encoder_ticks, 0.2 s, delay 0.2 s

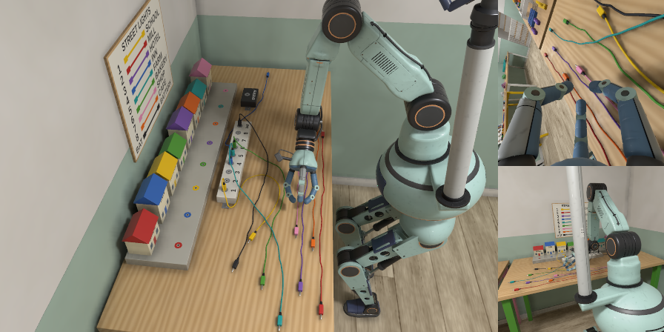R joints 0 32 134 88 55 5, 309 203 821, 1 82 -57, 0 -57 -82, 29, tips 0 -22 147, 20 11 147, -19 11 146. Torso joints 211. Base. Camera 329 1078 1790, 11 -71 -69, -99 -13 -2
2052,2410,3570,3044,2674,2103,29,0,-22,147,20,11,147,-19,11,146,211,0,0,2048

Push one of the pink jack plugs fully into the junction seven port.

2009,2431,3554,3081,2663,2097,20,0,-16,147,16,8,147,-16,9,147,211,0,0,2048
